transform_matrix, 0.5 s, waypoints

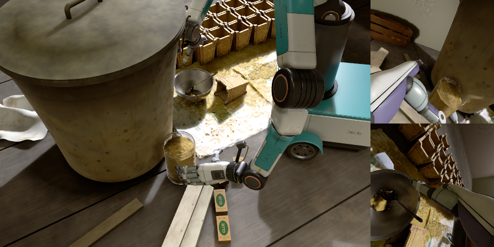R 442 -133 183, -49 0 -87, 39 -89 -22, 66, tips 94 64 85, 27 140 92, 4 150 97, -18 141 93, -40 119 82. L 357 421 201, 55 -71 -43, -79 -61 0, 93, tips 15 32 109, 21 -125 104, 4 -126 109, -13 -126 105, -30 -120 82. Camera 183 1193 1204, 18 -67 -72, -98 -21 -4
right matrix: 0.778 0.394 -0.490 0.442 0.450 -0.893 -0.004 -0.133 -0.439 -0.218 -0.872 0.183; gripper: 0.066; thumb: 0.094 0.064 0.085; index: 0.027 0.140 0.092; middle: 0.004 0.150 0.097; ring: -0.018 0.141 0.093; little: -0.040 0.119 0.082
left matrix: 0.263 -0.789 0.555 0.357 -0.336 -0.614 -0.714 0.421 0.905 0.001 -0.426 0.201; gripper: 0.093; thumb: 0.015 0.032 0.109; index: 0.021 -0.125 0.104; middle: 0.004 -0.126 0.109; ring: -0.013 -0.126 0.105; little: -0.030 -0.120 0.082

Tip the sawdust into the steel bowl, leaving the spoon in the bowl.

right matrix: 0.654 0.664 -0.363 0.434 0.706 -0.708 -0.023 -0.140 -0.272 -0.242 -0.931 0.174; gripper: 0.088; thumb: 0.100 0.041 0.090; middle: 0.005 0.149 0.097; little: -0.040 0.119 0.083
left matrix: 0.262 -0.790 0.555 0.358 -0.336 -0.614 -0.715 0.420 0.905 0.001 -0.426 0.202
